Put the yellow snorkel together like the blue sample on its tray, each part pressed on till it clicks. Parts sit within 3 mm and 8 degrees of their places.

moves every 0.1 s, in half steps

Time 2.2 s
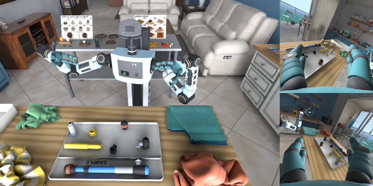C539 R389615475583507445450465421112t519434631i519566631m481566631r481434631e363672547 L531615434419507442444461573112t519566631i519434631m481434631r481566631e581687476

R501498502 L501500502
R501496502 L501496502
R501488502e500490500 L501488502e500490500
R501478502e500478500 L501476502e500478500
R501464502e500464500 L501464502e498466501
R501452502e500454500 L501454502e498454500
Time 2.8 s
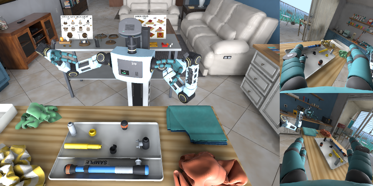C539 R389611475583507445450465421112t519434631i519566631m481566631r481434631e363669547 L532612434419507442444461573112t519566631i519434631m481434631r481566631e581684476

R501440502e499444498 L501442502e502444499
R501434502e497438497 L500434502e505436497
R501434502e499438498 L500434502e505436497
R501440502e498442500 L501440502e502440499
R500444502e500444500 L501444502e500446500
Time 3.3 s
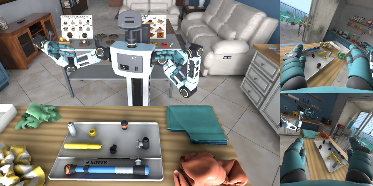C539 R389598475583507445451465421112t519434631i519566631m481566631r481434631e362656546 L531599434419507442444461573112t519566631i519434631m481434631r481566631e582671475

R500446502e500446500 L502444500e500446500
R501444502e500444500 L502444500e500446500
R501446502e500448500 L501446502e500448500
R501448502e500450500 L501450502e498452501
R501448502e500448498 L501448502e498450501
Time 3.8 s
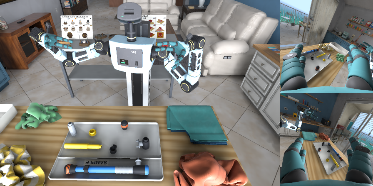C539 R389587475583507445450465421112t519434631i519566631m481566631r481434631e362645546 L531588434419507442444461573112t519566631i519434631m481434631r481566631e582659475

R501446502e500446500 L501446502e498448501
R501442502e500442500 L501442502e500442500
R501442502e500442500 L501442502e500444500
R501442502e500442498 L501442502e500442500
R501442502e500444498 L501442502e500444500
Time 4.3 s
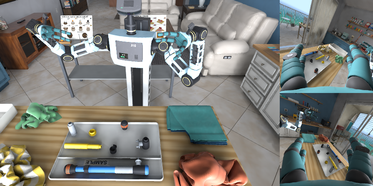C539 R389575475583507445451465421112t519434631i519566631m481566631r481434631e362633546 L531576434419507442444461573112t519566631i519434631m481434631r481566631e582647476

R501444502e500444500 L501444502e500446500
R501446502e500446500 L501446502e500448500
R501448502e500448500 L501448502e500448500
R501450502e500450498 L501450502e498452500
R501456502e502454500 L501456502e495458503
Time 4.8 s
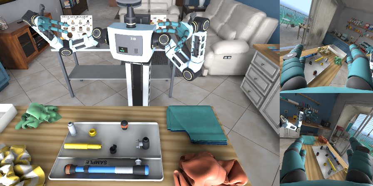C539 R389564475583507445451465421112t519434631i519566631m481566631r481434631e362622546 L531565434419507442444461573112t519566631i519434631m481434631r481566631e582636476

R501466502e504464501 L501466502e493468504
R501478502 L501478502
hold
hold
hold
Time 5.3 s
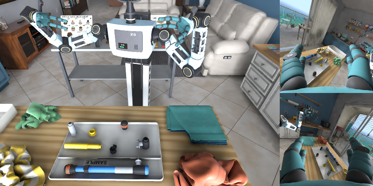C539 R389560475583507445450465421112t519434631i519566631m481566631r481434631e363617547 L532560434419507442444461573112t519566631i519434631m481434631r481566631e581632476

hold
R501498502
B502503500
B509512500
B518524500
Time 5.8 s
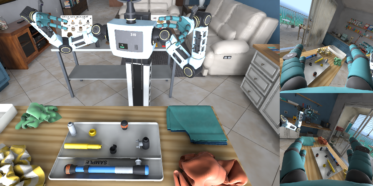C539 R390560473583506445450464421112t519434631i519566631m481566631r481434631e364617545 L532559433419507442444462573112t519566631i519434631m481434631r481566631e582632474

B526535500
B532543500
B536548500
B537550499
L497498505 B536548499
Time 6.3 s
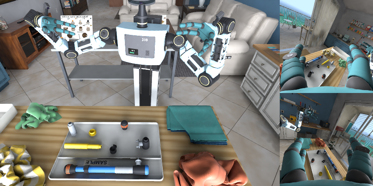C539 R409560448583507445450465421112t519434631i519566631m481566631r481434631e381617523 L551560407419507442444461573112t519566631i519434631m481434631r481566631e599632452

B532543500
B526535500
B519525500
B510514500
hold
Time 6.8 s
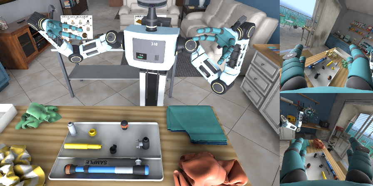C539 R420560434583507445450465421112t519434631i519566631m481566631r481434631e393617507 L562561393419507442444461573112t519566631i519434631m481434631r481566631e611632436

hold
hold
hold
hold
hold
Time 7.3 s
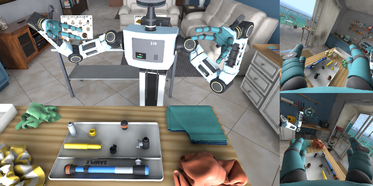C539 R419560435583507445450465421112t519434631i519566631m481566631r481434631e393617507 L561560394419507442444461573112t519566631i519434631m481434631r481566631e611632436

hold
hold
hold
hold
hold
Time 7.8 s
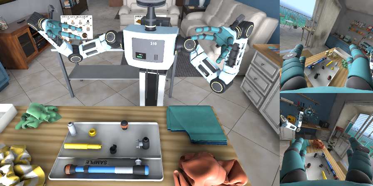C539 R419560435583507445450465421112t519434631i519566631m481566631r481434631e393617507 L561560394419507442444461573112t519566631i519434631m481434631r481566631e611632436

R500510500502502500500t500507500i500493500m500493500r500507500
R499524498506506501500t500512500i500488500m500488500r500512500
R494550490512512503500t500512500
R489574485520520503500t500511499i500489499m500489499r500511499
R485600478526526504500t500511500i500489500m500489500r500511500
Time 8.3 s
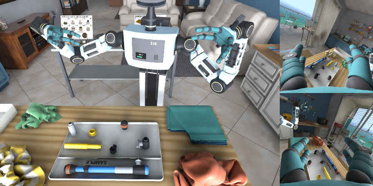C539 R417569433578512439444470422087t519449631i519552631m481552631r481448631e394621509 L561560394419507442444461573112t519566631i519434631m481434631r481566631e611632436

R482616473530530503500t500511500i500489500m500489500r500511500
R482626471530532503500t500512500i500488500m500488500r500512500
R482628471530534503500t500512500i500489500m500489500r500511500
R482630473530536505500t500511500i500489500m500489500r500511500
R480628472530538503500t500505500i500495500m500495500r500505500
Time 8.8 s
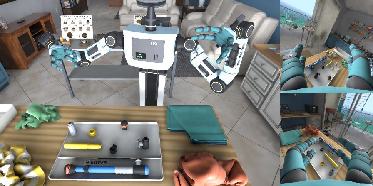C539 R413596426561528426427485433054t519466631i519537631m481537631r481463631e400632518 L561560394419507442444461573112t519566631i519434631m481434631r481566631e611632436

R480630472528538503500t500503500i500495500m500495500r500505500
R480628470526538502500i500498500m500498500r500502500
R482630471524538502500t500505499i500493499m500493499r500507499
R483628469524540502500t500501500i500497500m500497500r500503500
R482628471523542499500t500504499i500493499m500493499r500506499
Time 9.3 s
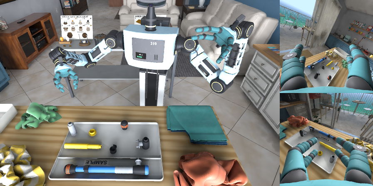C539 R408624419539543419411495454045t519470631i519531631m481531631r481469631e406639526 L561560394419507442444461573112t519566631i519434631m481434631r481566631e611632436

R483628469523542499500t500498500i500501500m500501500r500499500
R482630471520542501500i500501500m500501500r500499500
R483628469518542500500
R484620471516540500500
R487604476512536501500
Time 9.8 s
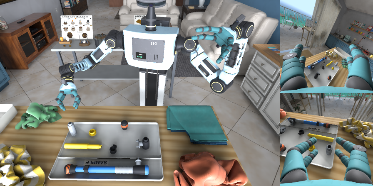C539 R404652412515554417402500482047t519468631i519531631m481531631r481469631e411643529 L561560394419507442444461573112t519566631i519434631m481434631r481566631e611632436

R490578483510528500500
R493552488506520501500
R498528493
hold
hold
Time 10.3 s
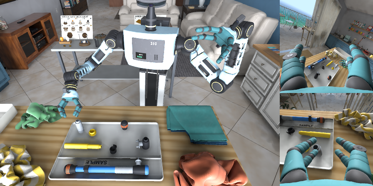C539 R403661410506557418400500493047t519468631i519531631m481531631r481468631e413646528 L562560394419507442444461573112t519566631i519434631m481434631r481566631e611632436

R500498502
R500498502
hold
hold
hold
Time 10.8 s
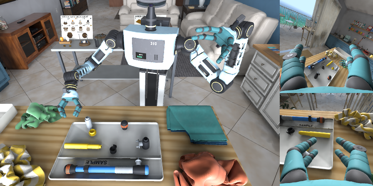C539 R403661410505557418400500493047t519468631i519531631m481531631r481468631e413645528 L562560394419507442444461573112t519566631i519434631m481434631r481566631e611632436

R499498504
hold
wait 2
R507494506
R515486508
R531474516500496500500
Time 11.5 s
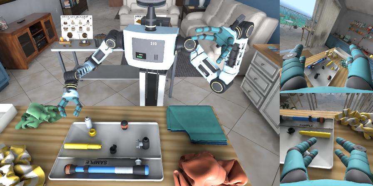C539 R403660410505557418400500493047t519468631i519531631m481531631r481468631e413645529 L561560394419507442444461573112t519566631i519434631m481434631r481566631e611632436

R546466524500494500500
R562472532500492498500e513502522
R572488534500490498500
R572510534500490498500
R565526530
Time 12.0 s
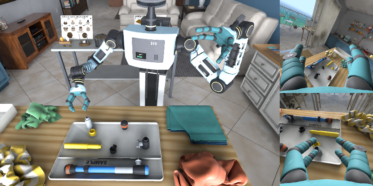C539 R415656416510557419401500488047t519468631i519531631m481531631r481468631e416646534 L562560394419507442444461573112t519566631i519434631m481434631r481566631e611632436

R550530525500494500500
R533524516500496500500
R518514511
hold
hold
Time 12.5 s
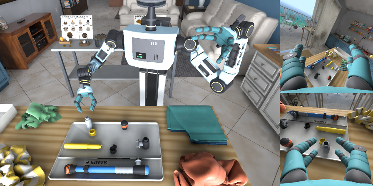C539 R423661419512558419401500485047t519468631i519531631m481531631r481468631e420647538 L562560394419507442444461573112t519566631i519434631m481434631r481566631e611632436

hold
R502514490500498500500
R505532479
R509552465
R509564457
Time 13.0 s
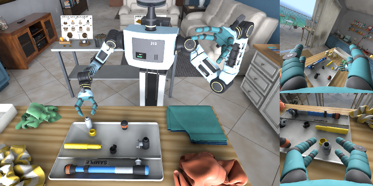C539 R423667415513558419401500485047t519468631i519531631m481531631r481468631e420648536 L562560394419507442444461573112t519566631i519434631m481434631r481566631e611632436

R508558461
R506544468
R504526484
hold
hold
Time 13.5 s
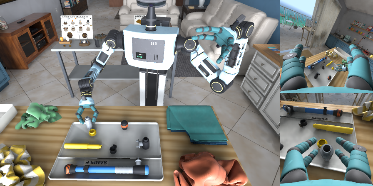C539 R424674410513558419401500484047t519468631i519531631m481531631r481468631e422651530 L562560394419507442444461573112t519566631i519434631m481434631r481566631e611632436

Rt500506500i500494500m500494500r500506500
Rt500512500i500488500m500488500r500512500
Ri500488500m500488500r500512500
Rt500511500i500488500m500488500r500512500
Rt500511500i500488500m500488500r500512500
